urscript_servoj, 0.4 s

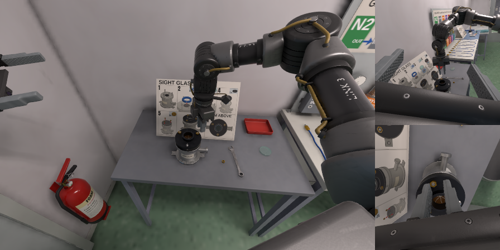R joints 110 28 -117 95 -71 16 67, 557 -243 178, 0 0 -100, -100 2 0, 21. L joints 65 41 -23 92 -63 41 -131, 554 181 476, 0 -100 4, -94 -1 -34, 110. Torso joints 753. Base. Camera 128 -27 634, 69 -25 -68, -34 -94 0
servoj([1.9216, 0.4898, -2.0444, 1.6621, -1.2411, 0.2771, 1.1653]) # right
rq_move(206) # right
servoj([1.1366, 0.7216, -0.3990, 1.6118, -1.0944, 0.7188, -2.2781]) # left
rq_move(0) # left
set_torso([0.753])
set_base([0.000, 0.000, 0.0000])

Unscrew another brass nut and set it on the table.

servoj([1.8385, 0.4502, -2.0411, 1.5917, -1.2141, 0.2288, 1.2597]) # right
servoj([1.1351, 0.7234, -0.3980, 1.6118, -1.0944, 0.7212, -2.2790]) # left
set_base([0.000, 0.000, -0.0004])
